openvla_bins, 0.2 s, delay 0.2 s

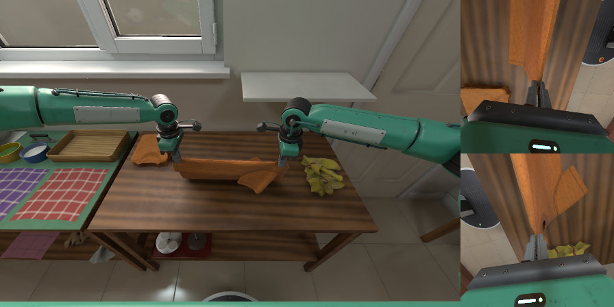R 185 34 651, 0 70 72, 9 -71 69, 3. L -197 19 673, 0 71 71, -9 70 -71, 4. Base. Head 0 45. Camera 680, 0 -70 -71

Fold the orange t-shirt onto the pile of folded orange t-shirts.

128 128 128 128 128 128 0 128 128 128 128 128 128 16 128 128 128 128 128
